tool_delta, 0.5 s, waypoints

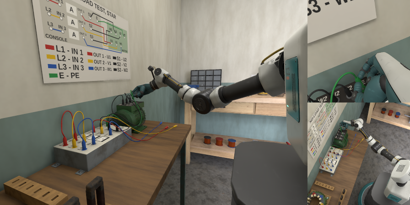R -135 121 922, -69 61 -40, -54 -4 84, 1, tips 17 35 106, 19 57 108, 7 45 63, -10 43 56, -22 42 51. Base. Camera 306, 0 17 99, 100 2 0

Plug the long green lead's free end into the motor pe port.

R495502506500500500499t501507496i501494497m500500500r500500500l500500500 B500500500
